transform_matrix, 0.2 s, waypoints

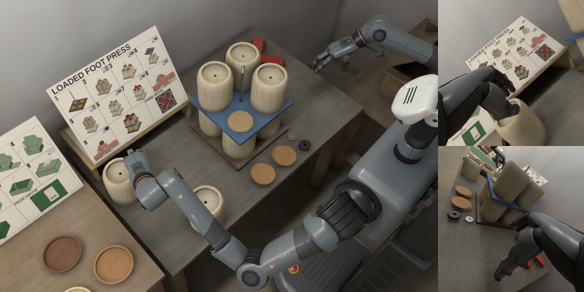R 468 -342 202, 11 13 -98, 60 78 17, 96, tips 17 -13 122, 29 107 123, 6 107 124, -13 40 66. L 657 429 206, 43 -14 -89, -85 27 -45, 29, tips 16 -24 123, 26 -70 125, 6 -70 124, -13 -40 66. Base. Camera 0 740 1399, 37 -38 -84, -72 -70 0
right matrix: -0.789 0.605 0.112 0.468 0.615 0.777 0.134 -0.342 -0.006 0.174 -0.985 0.202; gripper: 0.096; thumb: 0.017 -0.013 0.122; index: 0.029 0.107 0.123; middle: 0.006 0.107 0.124; ring: -0.013 0.040 0.066
left matrix: -0.308 -0.849 0.429 0.657 -0.951 0.272 -0.144 0.429 0.005 -0.452 -0.892 0.206; gripper: 0.029; thumb: 0.016 -0.024 0.123; index: 0.026 -0.070 0.125; middle: 0.006 -0.070 0.124; ring: -0.013 -0.040 0.066
base: 0.000 0.000 0.000

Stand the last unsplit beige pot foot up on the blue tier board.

right matrix: -0.784 0.611 0.110 0.467 0.621 0.773 0.131 -0.343 -0.006 0.171 -0.985 0.201; index: 0.029 0.108 0.123
left matrix: -0.266 -0.857 0.441 0.665 -0.964 0.235 -0.126 0.464 0.005 -0.458 -0.889 0.186; gripper: 0.028; thumb: 0.017 -0.024 0.123; index: 0.025 -0.070 0.125; middle: 0.006 -0.069 0.124
base: 0.000 0.000 0.001
